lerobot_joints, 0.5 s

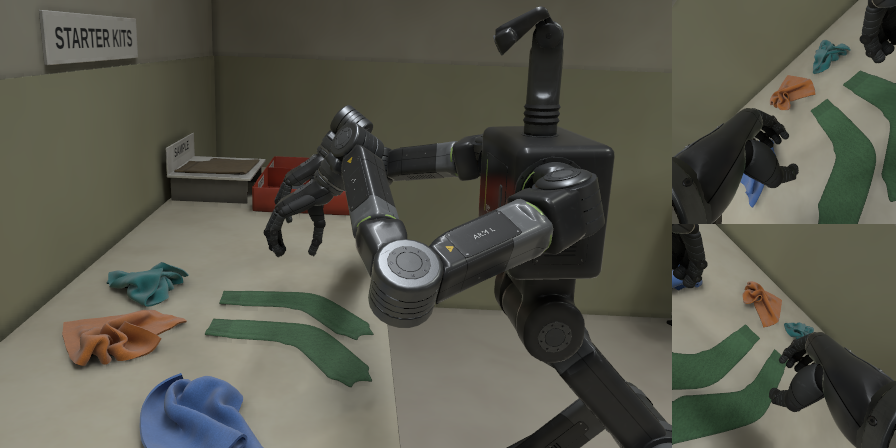R joints 75 35 -56 118 52 -101 60, 469 -112 228, 0 1 -100, 99 11 0, 42, tips 15 18 124, 21 75 125, 4 75 125, -13 76 122, -27 78 109. L joints 74 32 -56 118 50 -104 61, 467 97 227, 0 0 -100, -100 10 0, 42, tips 15 -19 124, 21 -75 126, 4 -75 125, -13 -76 121, -28 -78 109. Torso joints 281. Base. Camera 408 1170 602, -1 -96 -29, -100 0 4
{"right_j1.pos": 75.2, "right_j2.pos": 35.2, "right_j3.pos": -56.1, "right_j4.pos": 118.3, "right_j5.pos": 52.3, "right_j6.pos": -101.3, "right_j7.pos": 59.8, "right_grip.pos": 44, "right_thumb_x.pos": 15.0, "right_thumb_y.pos": 18.2, "right_thumb_z.pos": 124.4, "right_index_x.pos": 20.9, "right_index_y.pos": 75.0, "right_index_z.pos": 125.2, "right_middle_x.pos": 4.0, "right_middle_y.pos": 75.5, "right_middle_z.pos": 125.1, "right_ring_x.pos": -12.8, "right_ring_y.pos": 75.6, "right_ring_z.pos": 121.7, "right_little_x.pos": -27.4, "right_little_y.pos": 77.7, "right_little_z.pos": 109.1, "left_j1.pos": 74.4, "left_j2.pos": 32.1, "left_j3.pos": -55.7, "left_j4.pos": 118.3, "left_j5.pos": 49.8, "left_j6.pos": -104.1, "left_j7.pos": 61.2, "left_grip.pos": 43, "left_thumb_x.pos": 14.7, "left_thumb_y.pos": -18.6, "left_thumb_z.pos": 124.2, "left_index_x.pos": 20.8, "left_index_y.pos": -75.5, "left_index_z.pos": 125.6, "left_middle_x.pos": 3.8, "left_middle_y.pos": -75.0, "left_middle_z.pos": 124.8, "left_ring_x.pos": -12.8, "left_ring_y.pos": -75.7, "left_ring_z.pos": 121.4, "left_little_x.pos": -27.7, "left_little_y.pos": -77.9, "left_little_z.pos": 108.8, "t1.pos": 281.0, "forward.pos": 0.0, "left.pos": 0.0, "turn_left.pos": 0.0}

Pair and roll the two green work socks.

{"right_j1.pos": 74.1, "right_j2.pos": 35.7, "right_j3.pos": -56.7, "right_j4.pos": 112.7, "right_j5.pos": 50.0, "right_j6.pos": -96.8, "right_j7.pos": 55.9, "right_grip.pos": 34, "right_thumb_x.pos": 15.0, "right_thumb_y.pos": 21.3, "right_thumb_z.pos": 124.4, "right_index_x.pos": 20.9, "right_index_y.pos": 73.8, "right_index_z.pos": 125.2, "right_middle_x.pos": 4.0, "right_middle_y.pos": 73.7, "right_middle_z.pos": 125.1, "right_ring_x.pos": -12.8, "right_ring_y.pos": 72.6, "right_ring_z.pos": 121.7, "right_little_x.pos": -27.4, "right_little_y.pos": 74.7, "right_little_z.pos": 109.1, "left_j1.pos": 73.0, "left_j2.pos": 30.6, "left_j3.pos": -56.8, "left_j4.pos": 123.0, "left_j5.pos": 49.8, "left_j6.pos": -103.6, "left_j7.pos": 61.0, "left_grip.pos": 34, "left_thumb_x.pos": 14.8, "left_thumb_y.pos": -21.5, "left_thumb_z.pos": 124.2, "left_index_x.pos": 20.8, "left_index_y.pos": -72.0, "left_index_z.pos": 125.5, "left_middle_x.pos": 3.8, "left_middle_y.pos": -75.0, "left_middle_z.pos": 125.8, "left_ring_x.pos": -12.8, "left_ring_y.pos": -72.7, "left_ring_z.pos": 121.3, "left_little_x.pos": -27.7, "left_little_y.pos": -74.9, "left_little_z.pos": 108.8, "t1.pos": 281.0, "forward.pos": 0.0, "left.pos": 0.1, "turn_left.pos": 0.0}
